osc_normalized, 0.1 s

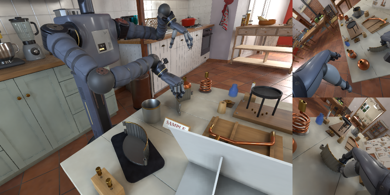R 545 24 815, 16 -1 -99, 98 -8 16, 0, tips 15 39 124, 23 53 125, 7 54 125, -10 40 63, -21 39 57. L 473 265 1019, 0 0 -100, -100 0 0, 96, tips 15 12 123, 21 -106 124, 4 -106 125, -12 -107 122, -28 -104 102. Camera 757 -617 1181, -47 74 -48, 87 49 -9

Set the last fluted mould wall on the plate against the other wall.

[0.000, 0.000, 0.000, 0.000, 0.000, 0.000, 1.00, 0.000, 0.000, 0.000, 0.000, 0.000, 0.000, 0.000, 0.000, 0.000, 0.000, 0.000, 0.000, 0.000, 0.000, 0.000, 0.000, 0.000, 0.000, 0.000, 0.000, 0.000, -1.00, 0.000, 0.000, 0.000, 0.000, 0.000, 0.000, 0.000, 0.000, 0.000, 0.000, 0.000, 0.000, 0.000, 0.000, 0.000]
